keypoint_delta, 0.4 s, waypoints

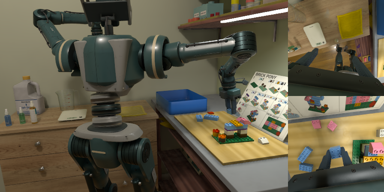R 434 357 1134, 16 99 4, 30 -1 -95, 30. L -282 63 1444, 0 100 0, 95 0 -32, 110. Base. Camera 465, -1 23 97, 100 4 0

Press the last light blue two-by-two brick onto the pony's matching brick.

R457477409510501467486501522 L500500500 B500500500
